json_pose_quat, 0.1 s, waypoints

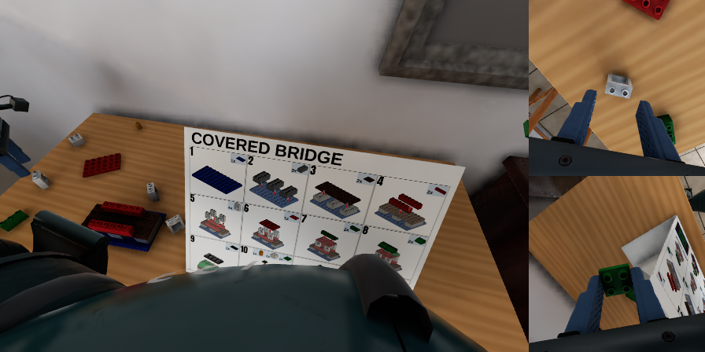R 440 -205 332, 1 1 -100, -99 16 -1, 31. L 247 729 78, 0 0 -100, -59 -81 0, 44. Base. Head 22 50. Camera 101 29 513, 59 24 -77, 37 -93 0
{"right": {"position": [0.440, -0.205, 0.332], "rotation": [0.005, -0.648, 0.762, 0.000], "gripper": 0.031}, "left": {"position": [0.247, 0.729, 0.078], "rotation": [0.000, 0.952, -0.308, 0.000], "gripper": 0.044}, "base": [0.000, 0.000, 0.000], "head": [0.380, 0.878]}

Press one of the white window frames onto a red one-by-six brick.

{"right": {"rotation": [0.008, -0.648, 0.762, 0.000], "gripper": 0.000}, "left": {"position": [0.247, 0.728, 0.072], "rotation": [0.001, 0.950, -0.312, 0.000]}, "head": [0.379, 0.878]}
